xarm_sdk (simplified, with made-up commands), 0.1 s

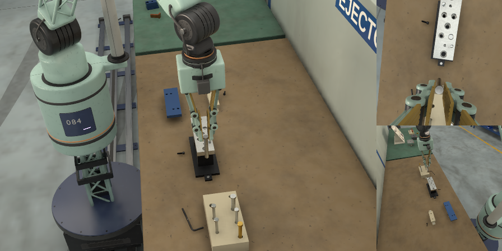R 665 388 1084, 2 0 -100, 14 99 1, 16. Base. Camera 1678 143 1944, -77 15 -62, 25 97 -7
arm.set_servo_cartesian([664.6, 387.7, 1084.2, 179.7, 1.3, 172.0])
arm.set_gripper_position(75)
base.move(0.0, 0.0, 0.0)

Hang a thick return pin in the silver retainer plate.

arm.set_servo_cartesian([617.8, 396.8, 1078.7, 179.9, 0.1, 172.1])
arm.set_gripper_position(42)
base.move(0.1, -0.1, 0.0)
